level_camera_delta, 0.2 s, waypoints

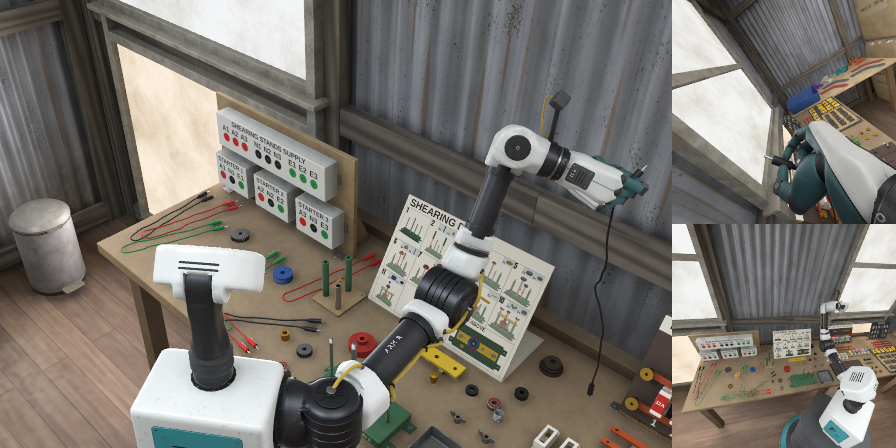R 522 660 1025, 87 35 35, 37 -1 -93, 2, tips 17 34 106, 19 57 108, 7 45 63, -10 43 56, -22 42 51. Base. Camera 1271, 0 59 81, 100 0 0

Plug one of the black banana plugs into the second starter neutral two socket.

R490451492502505494498t500504498i501496498m500499501r500500500l501499500
